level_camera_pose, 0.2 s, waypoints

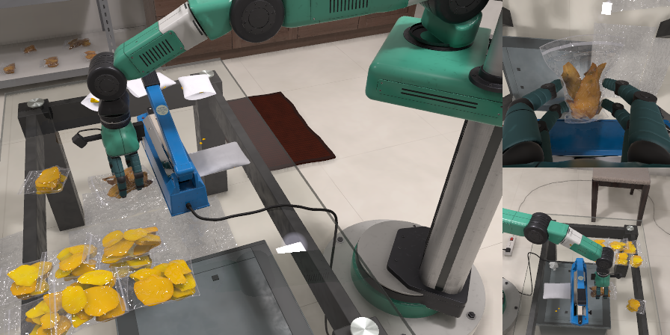R -283 672 810, -3 100 -1, -42 0 91, 57, tips 18 -41 146, 18 32 146, -18 31 146, -18 -31 146. Camera 692, -1 62 78, 100 1 0
R429668453497600499458500591057t500500500i500500500m500500500r500500500

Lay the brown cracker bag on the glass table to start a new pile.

R429668452498600499457500590052t500502500i500498499m500498499r500502500
